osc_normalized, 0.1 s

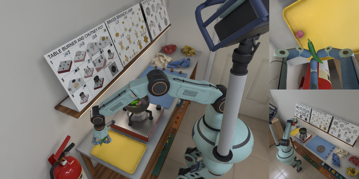R 548 369 888, 11 -1 -99, -62 78 -7, 14, tips 0 -16 132, 14 8 132, -12 6 132. Base. Camera 23 810 1791, 40 -67 -62, -88 -47 -7

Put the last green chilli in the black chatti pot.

[-0.031, -0.095, 0.106, -0.008, 0.015, 0.001, 1.00, 0.000, 0.000, 0.000, 0.000, 0.000, 0.000, 0.000, 0.000, 0.000, 0.000, 0.000, 0.000]
